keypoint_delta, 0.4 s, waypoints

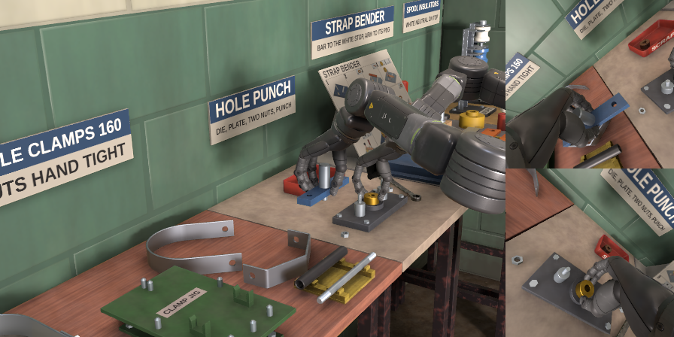R 265 556 1390, 0 100 0, -80 0 60, 29, tips 15 26 124, 24 70 125, 6 70 125, -10 43 56, -22 42 51. L 127 453 1178, 0 100 0, 80 0 -60, 25, tips 15 -28 124, 20 -68 125, 4 -68 125, -12 -67 121, -28 -66 109. Base. Camera 606, -1 33 95, 100 4 0

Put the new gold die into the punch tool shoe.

R500503500489501509512501492t502517495i498488497m500493498r500500500l500500500 L500497500488500509513500491t500473490i500517495m501507498r501505498l500500500
